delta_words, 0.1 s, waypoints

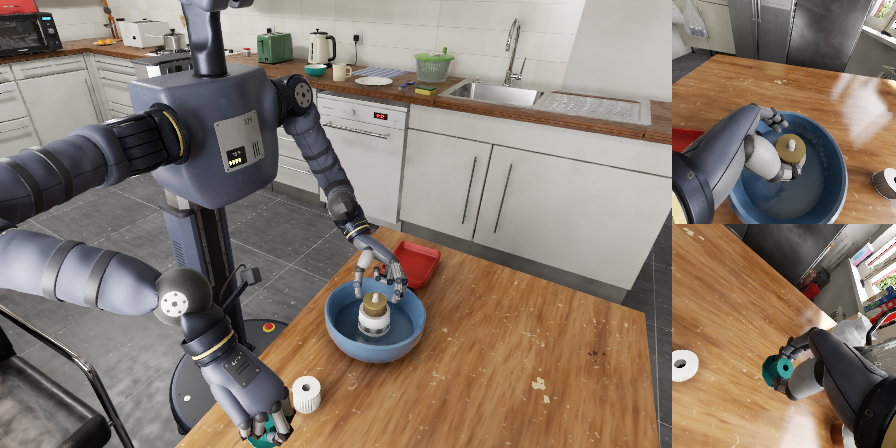R -98 537 339, 0 100 0, 83 0 -55, 23, tips 15 27 124, 24 65 126, 6 65 125, -10 43 56, -22 42 51. L 90 591 672, -14 72 -68, -98 0 20, 63, tips 15 -9 124, 24 -88 126, 6 -86 125, -10 -40 66, -21 -39 59. Base. Camera 689, 0 52 85, 100 0 0

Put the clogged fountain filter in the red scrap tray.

R left 1 ccw 1 close 14t502520494i498489497m500491496r500500500l500500500 L left 2 down 8 near 4 ccw 1 close 1t500499499i500499500r500500500l500500501 B500500500
